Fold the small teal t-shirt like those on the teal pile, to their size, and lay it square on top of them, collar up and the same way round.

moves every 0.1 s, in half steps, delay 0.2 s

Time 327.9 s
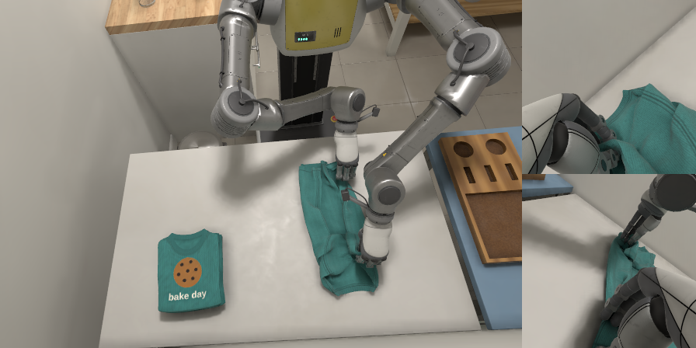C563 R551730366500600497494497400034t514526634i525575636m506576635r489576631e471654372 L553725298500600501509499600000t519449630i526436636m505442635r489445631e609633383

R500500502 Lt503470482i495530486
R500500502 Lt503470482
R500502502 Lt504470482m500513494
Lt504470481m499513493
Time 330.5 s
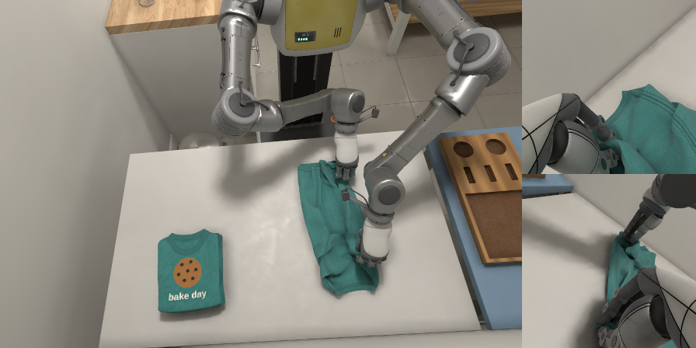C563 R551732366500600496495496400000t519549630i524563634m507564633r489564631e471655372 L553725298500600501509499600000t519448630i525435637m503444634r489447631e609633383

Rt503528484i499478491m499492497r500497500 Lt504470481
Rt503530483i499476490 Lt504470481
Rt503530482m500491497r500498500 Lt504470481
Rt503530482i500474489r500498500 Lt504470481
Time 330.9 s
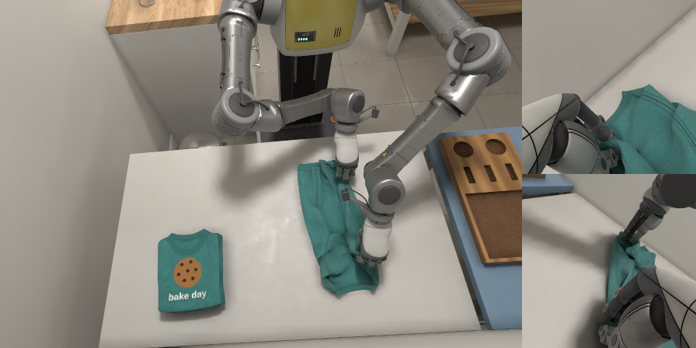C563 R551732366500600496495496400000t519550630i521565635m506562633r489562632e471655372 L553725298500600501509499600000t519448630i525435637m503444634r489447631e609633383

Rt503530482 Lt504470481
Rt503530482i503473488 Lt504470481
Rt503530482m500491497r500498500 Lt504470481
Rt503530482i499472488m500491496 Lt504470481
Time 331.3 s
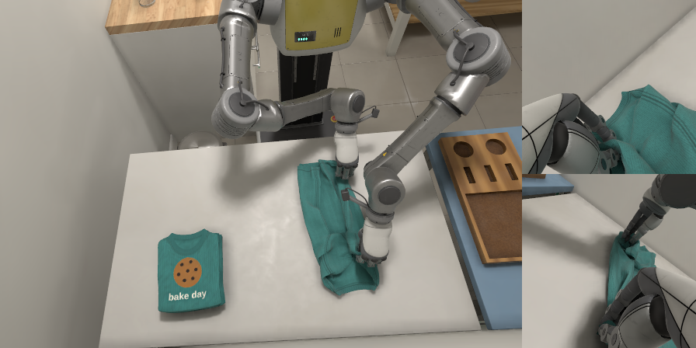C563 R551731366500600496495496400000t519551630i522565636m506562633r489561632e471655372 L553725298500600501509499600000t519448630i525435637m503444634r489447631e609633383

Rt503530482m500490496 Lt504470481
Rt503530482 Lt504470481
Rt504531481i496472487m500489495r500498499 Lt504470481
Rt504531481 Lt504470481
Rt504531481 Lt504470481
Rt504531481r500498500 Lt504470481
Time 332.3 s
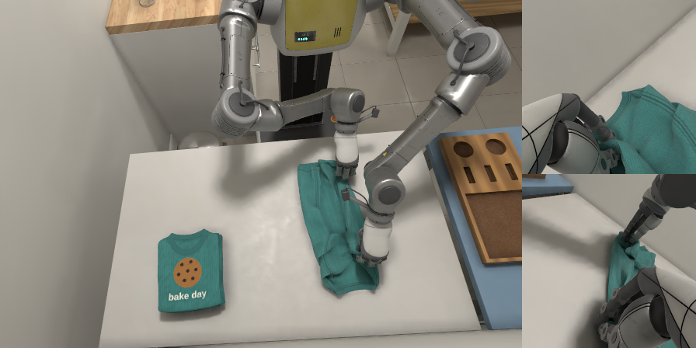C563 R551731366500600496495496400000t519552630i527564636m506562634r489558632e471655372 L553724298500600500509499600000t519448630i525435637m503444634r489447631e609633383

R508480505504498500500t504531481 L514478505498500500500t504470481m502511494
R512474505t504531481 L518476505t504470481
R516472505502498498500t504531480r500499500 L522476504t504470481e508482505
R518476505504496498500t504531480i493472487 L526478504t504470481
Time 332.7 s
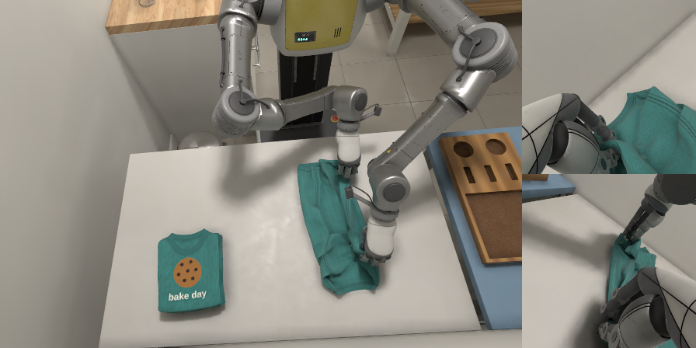C563 R553728367499600498495498400000t519553630i527564636m506562634r489558632e472653372 L556721298500600500509500600000t519448630i525435637m504444635r489447631e612630384

R520480506t504531480 L528482504t504470481
R522488506502496500500t504531480 L530488504t504470481
R524492506500494500500t504531480 L532494505t504470481
R526498506500492500500t504531480m500488494 L536502503t504470481
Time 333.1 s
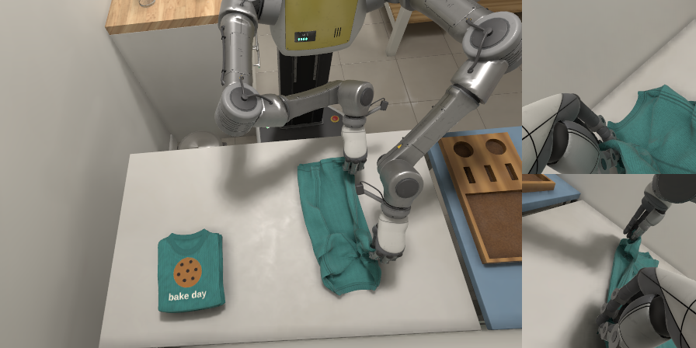C563 R558724368500600500498500400000t519553630i527564636m506562634r489557632e475651371 L562717298500600500509500600000t519448630i525435637m504444635r489447631e616626386

R530502506500492500500t504531480e524500500 L540508503t504470481
R532506507500492500500t504531480e524500500 L542512505t504470481e522510506
R532506507500492500500t504531480e524504502 L542514505t504470481e520510504
R528506504498494498500t504531480 L540514503t504470481e516512501
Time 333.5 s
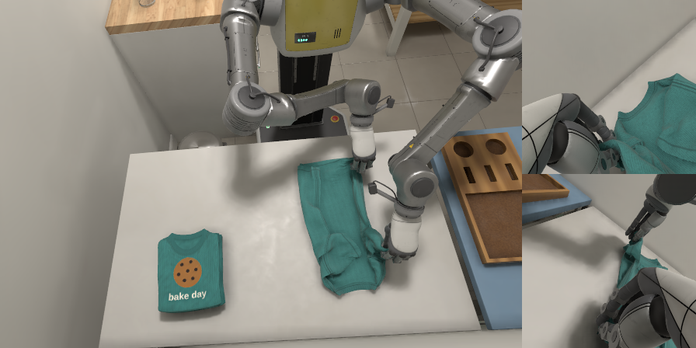C563 R564725369499600501504501400000t519553630i527564636m506562634r489557632e480651372 L571719299500600500509500600000t519448630i525435637m504444635r489447631e622627388

R526512506500496498500t504531480 L536522505t504470481e516518503
R522510504t504531480 L532522505t504470481
R520512504t504531480 L528520504t504470481
R514512503t504531480 L522518506t504470481
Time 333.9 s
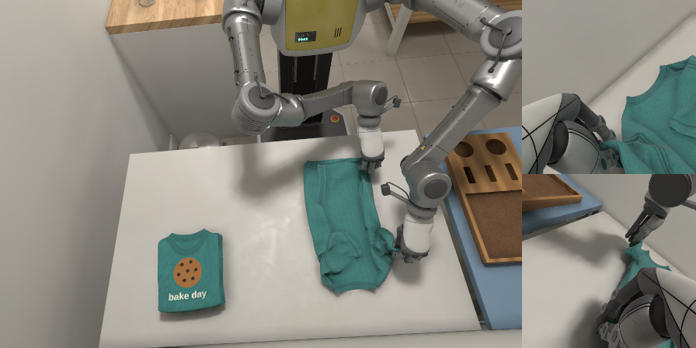C563 R570727369500600501507501400000t519553630i527564636m506562634r489557632e484652372 L578723299500600500509500600000t519448630i525435637m504444635r489447631e626629389

R510510503t504531480 L516516505t504470481
R506506502t504531480 L510512503t504470481
R502504502t504531480 L506506502t504470481
Rt504531480 Lt504470481
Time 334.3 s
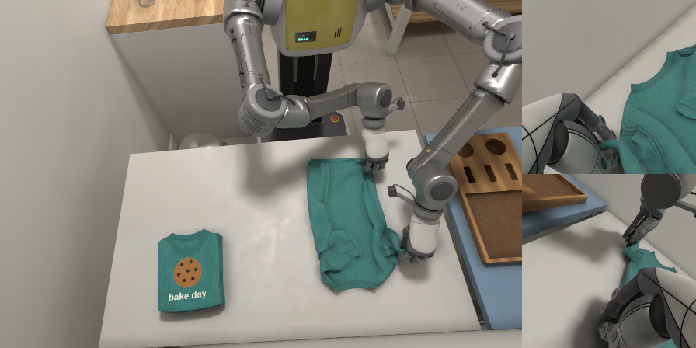C563 R573729369500600501507501400000t519553630i527564636m506562634r489557632e488655373 L583727299500600500509500600000t519448630i525435637m504444635r489447631e630633390

Rt504531480 Lt504470481
Rt504531480 Lt504470481
Rt504531480 Lt504470481
Rt504531480 Lt504470481
Rt504531480 Lt504470481
Rt504531480 L496500504t504470481
Rt504531480 Lt504470481
R496498502t504531480 Lt504470481
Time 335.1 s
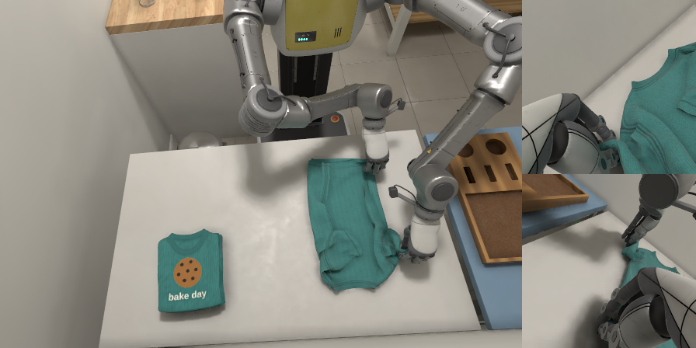C563 R573730369500600501507501400000t519553630i527564636m506562634r489557632e488655373 L583728300500600500509500600000t519448630i525435637m504444635r489447631e630633390

Rt504531480 Lt504470481
R498500502t504531480 Lt504470481
Rt504531480 Lt504470481
Rt504531480 L502496502t504470481
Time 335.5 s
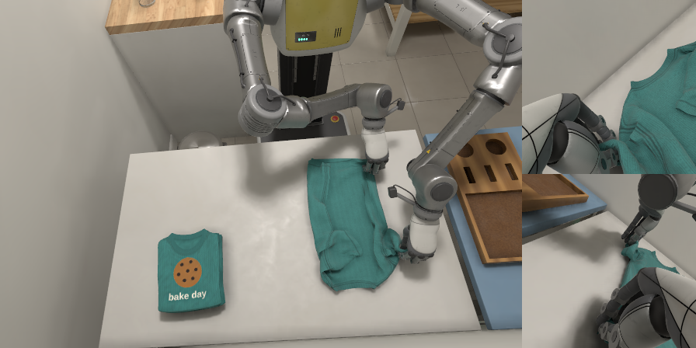C563 R573730369500600501507501400000t519553630i527564636m506562634r489557632e488655373 L583728300500600500509500600000t519448630i525435637m504444635r489447631e630633390

Rt504531480 L504492500t504470481
Rt504531480 L510488499t504470481
Rt504531480 L518486497t504470481
Rt504531480 L526488496t504470481
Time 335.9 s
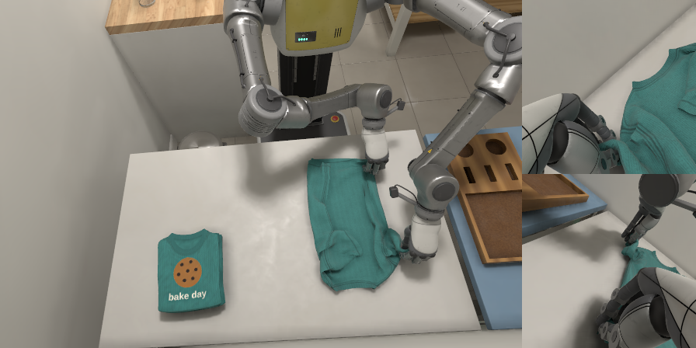C563 R573730369500600501507501400000t519553630i527564636m506562634r489557632e488655373 L585727299500600500509500600000t519448630i525435637m504444635r489447631e631632390

Rt504531480 L533492495t504470481
Rt504531480 L533496495t504470481e500498500
Rt504531480 L528502498t504470481e498498500
Rt504531480 L522504500500500500500t504470481e500508498
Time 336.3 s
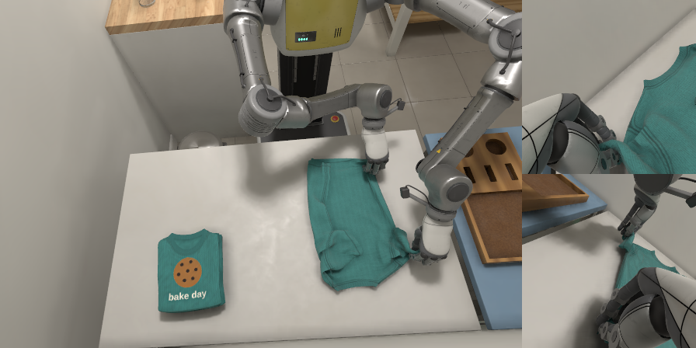C563 R573730369500600501507501400000t519553630i527564636m506562634r489557632e488655373 L591726298500600500509500600000t519448630i525435637m504444635r489447631e632631391

Rt504531480 L514502501t504470481e500510498
Rt504531480 L506502502t504470481e496506498
Rt504531480 L502500502t504470481
Rt504531480 Lt504470481
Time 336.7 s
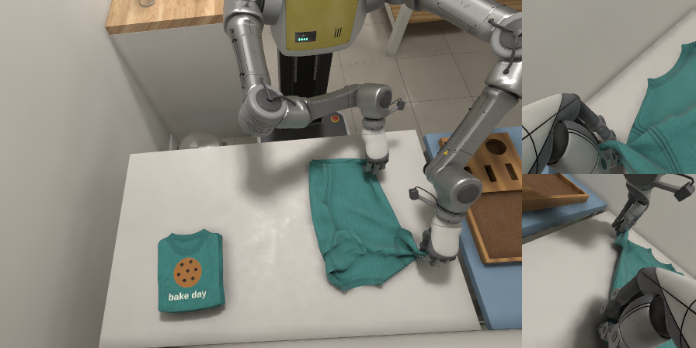C563 R573730369500600501507501400000t519553630i527564636m506562634r489557632e488655373 L595727297500600500509500600000t519448630i525435637m504444635r489447631e634631392

Rt504531480 Lt504470481
Rt504531480 Lt504470481
Rt504531480 Lt504470481
Rt504531480 Lt504470481
Rt504531480 L498496502t503475485i495527488m501509495r500498500
Rt504531480 L498490502t500489495i497517493m501503497r500495500
Rt504531480 L498484504t498508503i498505498m502495500r500491500
Rt504531480 L498480504t497518505i497497499m502490501r500488500
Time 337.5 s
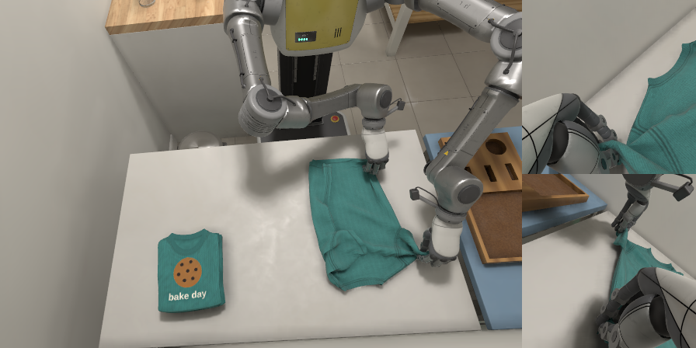C563 R573730369500600501507501400000t519553630i527564636m506562634r489557632e488655373 L596726297500600500509500600000t519448630i528436637m505444634r489445631e634631392

Rt504531480 L500476502t496525505i498494499m502486501r500487500
Rt504531480 L504470502t496523501i499488499m501486500r500489500
Rt504531480 L504474504t498513500i500489500m500489500r500489500
Rt504531480 L500486504t499508499i500490500m500491500r500490500
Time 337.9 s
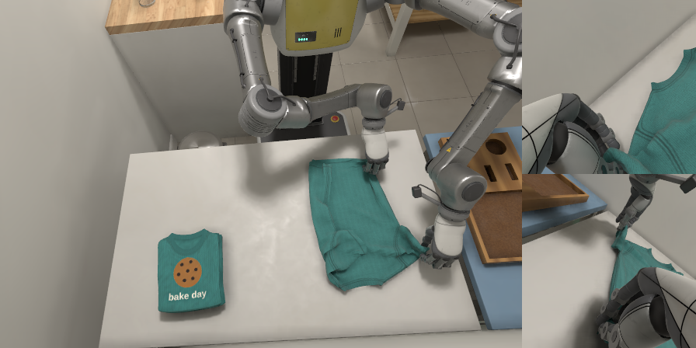C563 R573730369500600501507501400000t519553630i527564636m506562634r489557632e488655373 L596721297500600500509500600027t515472635i524429635m507429635r489430631e634627393

Rt504531480 Lt500503500
Rt504531480
Rt504531480
Rt504531480 Lt500498500
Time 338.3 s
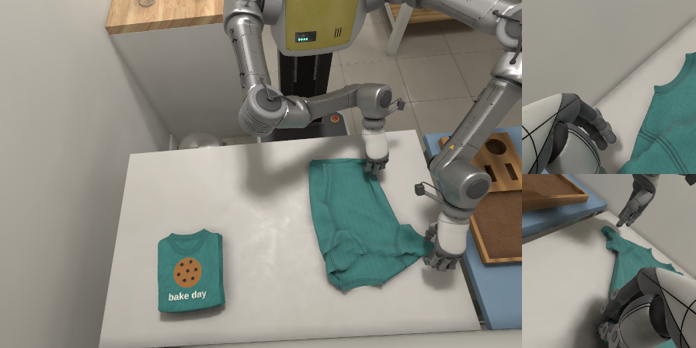C563 R573730369500600501507501400000t519553630i527564636m506562634r489557632e488655373 L596720297500600500509500600043t514479634i524420635m507420635r489420631e634626393

Rt504531480 L500496504500502500500r500502500
Rt504531480 L500494504500506500500t501492499i500503500m500502500
Rt504531480 L502492506500512500500t500499500i501501500
Rt504531480 L503490508500516500500t500497500i500501500
Rt504531480 L505488510500522500500t500503500i500501500e506498502
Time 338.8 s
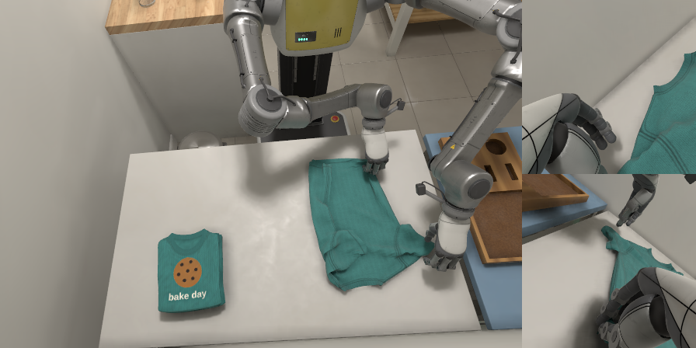C563 R573730369500600501507501400000t519553630i527564636m506562634r489557632e488655373 L596719297500600500513500599037t515474634i524421635m507421635r489421631e635625394

Rt504531480 L507486511500528500500i500501500e510502505
Rt504531480 L509484513500532500500e513504507
Rt504531480 L509482513500536500500e517512507
Rt504531480 L509482513500536498500e521522508
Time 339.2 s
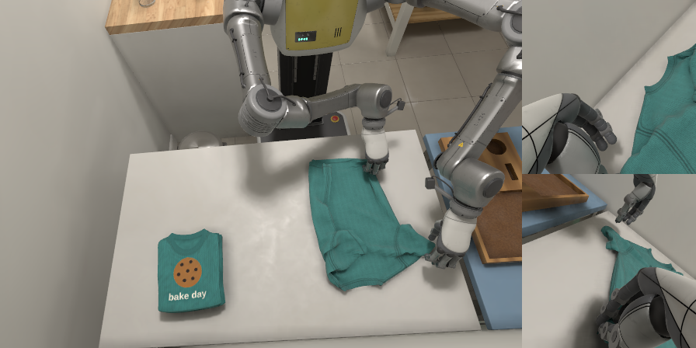C563 R573730369500600501507501400000t519553630i527564636m506562634r489557632e488655373 L599717299500600500531500595039t514476634i525422635m507422635r489422631e638624396

R498498502t504531480 L507484513500534498500e523532508
Rt504531480 L505486512500530500500
Rt504531480 L507488511500524500500
Rt504531480 L503490508500518500500
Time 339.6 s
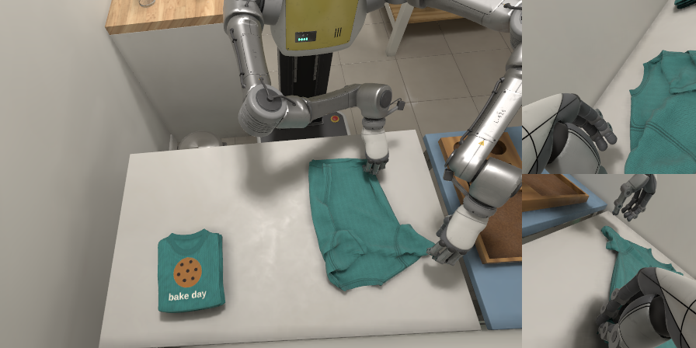C563 R573730369500600501507501400000t519553630i527564636m506562634r489557632e488655373 L601714301500600500554500584039t514477634i525422635m507422635r489422631e644629398

Rt504531480 L502492506500512500500
Rt504531480 L500494506500508500500
Rt504531480
Rt504531480
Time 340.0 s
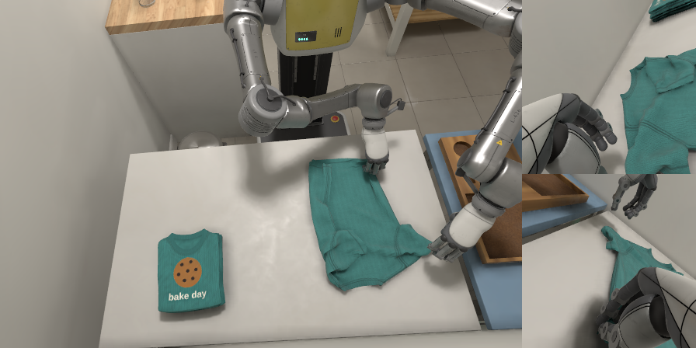C563 R573730369500600501507501400000t519553630i527564636m506562634r489557632e488655373 L602712302500600500564500577039t514477634i525422635m507422635r489422631e646632399

Rt504531480
Rt504531480
Rt504531480 L498498502500502498500
Rt504531480 L498498502500508500500
Rt504531480 L498500504498514500500
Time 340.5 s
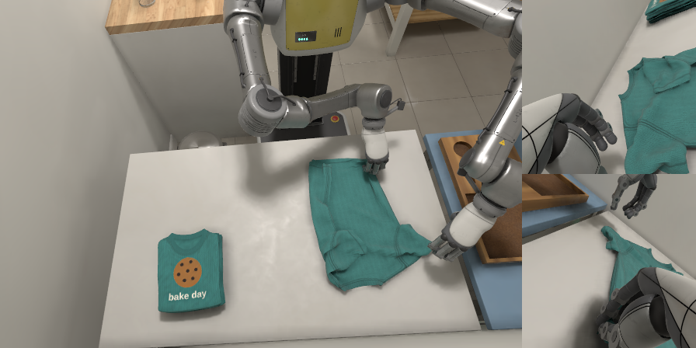C563 R573730369500600501507501400000t519553630i527564636m506562634r489557632e488655373 L602712302500600500565500576039t514477634i525422635m507422635r489422631e646632399

Rt504531480 L500504504498520502500
Rt504531480 L500512504498524502500
Rt504531480 L500522504498528502500
Rt504531480 L500530504498524502500
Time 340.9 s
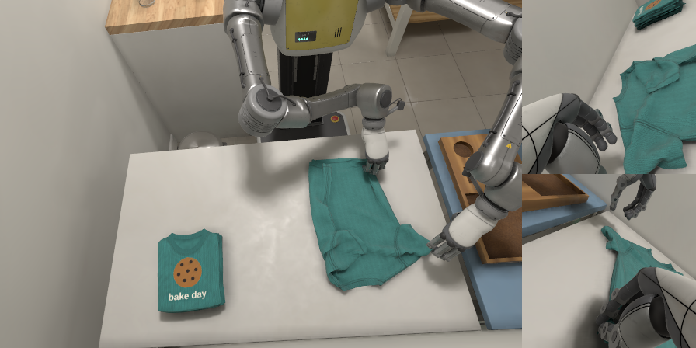C563 R573730369500600501507501400000t519553630i527564636m506562634r489557632e488655373 L602713302499600499574501567039t514477634i525422635m507422635r489422631e646636399

Rt504531480 L498538504498518504500
Rt504531480 L500540502498510504500e487540491
Rt504531480 L498542502e485530493
Rt504531480 L498538504498500500500
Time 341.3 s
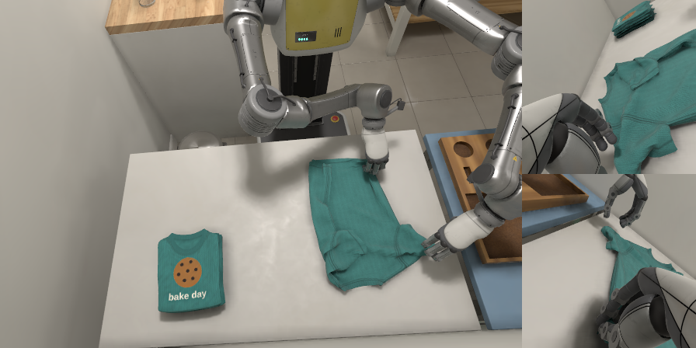C563 R573730369500600501507501400000t519553630i527564636m506562634r489557632e488655373 L602722302496600497584505554039t514477634i525422635m507422635r489422631e645648397

Rt504531480 L498528504
Rt504531480 L498518504
Rt504531480 L498504502
Rt504531480
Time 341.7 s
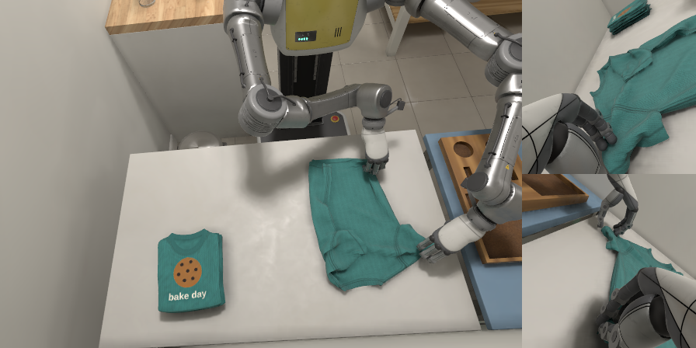C563 R573730369500600501507501400000t519553630i527564636m506562634r489557632e488655373 L602729303496600497584505554039t514477634i525422635m507422635r489422631e644652397

Rt504531480
Rt504531480
Rt504531480
Rt504531480 L498498502
Rt504531480 L498500502
Rt504531480 L498502504
Rt504531480 L498502504
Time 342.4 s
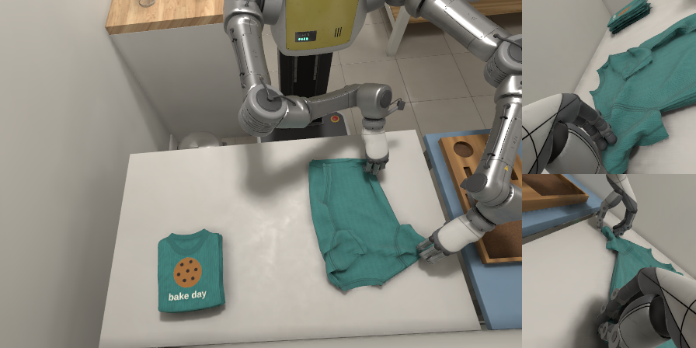C563 R573730369500600501507501400000t519553630i527564636m506562634r489557632e488655373 L602730302496600497584505554039t514477634i525422635m507422635r489422631e644652397

Rt504531480 L498500502
Rt504531480 L498500502
Rt504531480 L498500502
Rt504531480 L498500502
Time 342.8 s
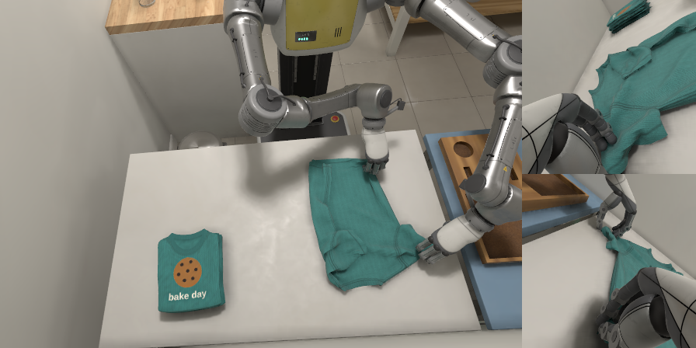C563 R573730369500600501507501400000t519553630i527564636m506562634r489557632e488655373 L602731302496600497584505554039t514477634i525422635m507422635r489422631e644653397

Rt504531480 L498500504
Rt504531480 L498500504
Rt504531480 L498502502
Rt504531480 L498504502
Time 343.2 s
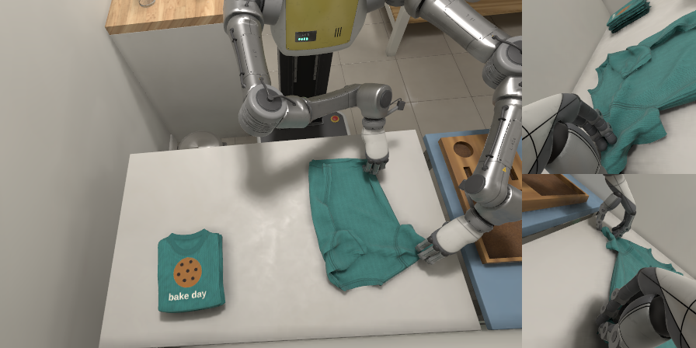C563 R573730369500600501507501400000t519553630i527564636m506562634r489557632e488655373 L602731302496600497584505554039t514477634i525422635m507422635r489422631e644653396

Rt504531480 Lt500499500i500501500m500502500r500502500
Rt504531480 Lm500501500r500504500
Rt504531480 Lt501482496i499509498m499505498r500505500
Rt504531480 L498504504500500502500t503467490i498518495m499509497
